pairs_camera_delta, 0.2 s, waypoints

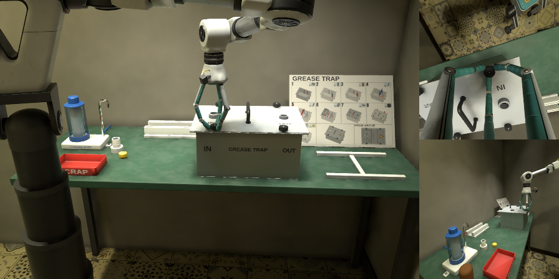R 16 -44 1169, 2 92 39, -62 -30 73, 23, tips 0 -17 199, 15 10 199, -17 9 200. Base. Camera 610, -1 -92 -39

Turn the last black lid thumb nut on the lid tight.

position x=-1 y=+0 z=+0 rotation rx=+0.0 ry=+1.0 rz=+0.5 grip=+2 thumb thumb_x=+0 thumb_y=-2 thumb_z=+0 index index_x=+0 index_y=+0 index_z=-1 middle middle_x=-1 middle_y=+0 middle_z=+0 | base forward=+0 left=+0 turn_left=+0.0
